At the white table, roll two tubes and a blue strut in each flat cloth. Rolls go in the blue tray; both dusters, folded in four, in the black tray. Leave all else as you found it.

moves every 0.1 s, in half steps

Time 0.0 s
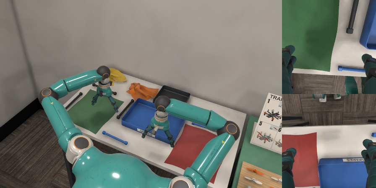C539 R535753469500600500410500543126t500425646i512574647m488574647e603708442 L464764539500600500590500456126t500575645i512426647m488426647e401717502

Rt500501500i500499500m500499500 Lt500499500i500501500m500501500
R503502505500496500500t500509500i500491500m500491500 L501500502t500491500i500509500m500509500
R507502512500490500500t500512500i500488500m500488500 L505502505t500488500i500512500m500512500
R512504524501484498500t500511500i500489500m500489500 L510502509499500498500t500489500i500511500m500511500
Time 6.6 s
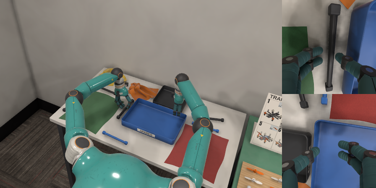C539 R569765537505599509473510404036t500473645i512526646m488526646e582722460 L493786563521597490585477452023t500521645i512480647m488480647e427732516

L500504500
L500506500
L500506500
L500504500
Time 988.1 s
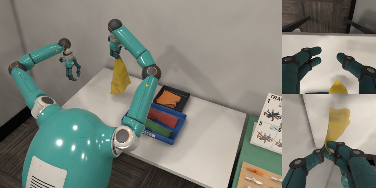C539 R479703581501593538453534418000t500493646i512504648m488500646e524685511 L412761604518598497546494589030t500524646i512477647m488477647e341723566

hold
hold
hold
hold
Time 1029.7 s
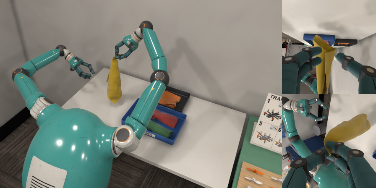C539 R480701577436577504576564486000t500496645i512502647m488499646e534693511 L436754603580547461544500590028t500523646i512478647m488478647e342736568

hold
hold
hold
hold
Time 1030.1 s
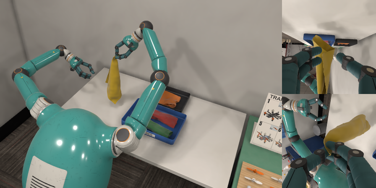C539 R480701577436577504576564486000t500496645i512502647m488499646e534693511 L436754603580547461544500590028t500523646i512478647m488478647e342736568

hold
hold
hold
hold
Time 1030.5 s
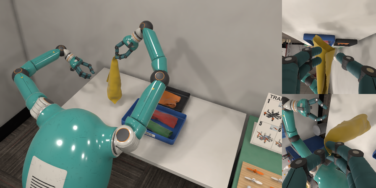C539 R480701577436577504576564486000t500496645i512502647m488499646e534693511 L436754603580547461544500590028t500523646i512478647m488478647e342736568

hold
hold
hold
hold
hold
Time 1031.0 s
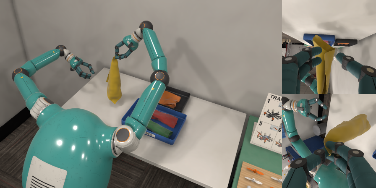C539 R480701577436577504576564486000t500496645i512502647m488499646e534693511 L436754603580547461544500590028t500523646i512478647m488478647e342736568

hold
hold
R502500501499504502500 L502500499500496500500t500499500i500501500m500501500
R501500502498508501500 L505500497500494500500
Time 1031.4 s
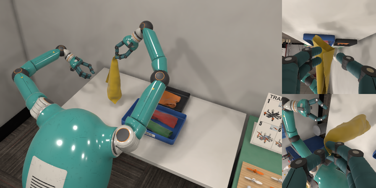C539 R480701577436576505575564485000t500496645i512502647m488499646e535693511 L436754602580547462543500590027t500523646i512478647m488478647e342736567

R503500503496510501500 L505498495501490498500
R503500505496510501500 L506498493501488498500
R503500505495512503500 L506498493499488498500
R505500505493514502500 L508496494499486498500
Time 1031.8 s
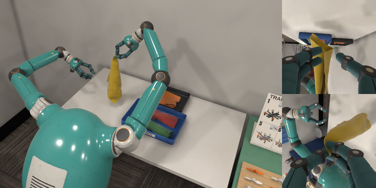C539 R481701578435576507573564477000t500496645i512502647m488499646e536693511 L438754601583546469535500594026t500522646i512479647m488479647e338733565

R504500507493514502500 L510498494499484498500
R502500507495514503500 L509496492501484498500
R502500507493514502500 L509498492501484498500
R505500505493514502500 L509496492499484498500
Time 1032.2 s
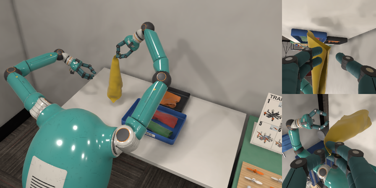C539 R482701579435575510569564467000t500496645i512502647m488500646e537693510 L440753600587544479524499597026t500522646i512479647m488479647e335729561

R505500505493516502500 L510498494499484498500
R505500505493516502500 L510496494499484498500
R505500505493514502500 L509498492501484498500
R504500507495512503500 L509498492501486498500
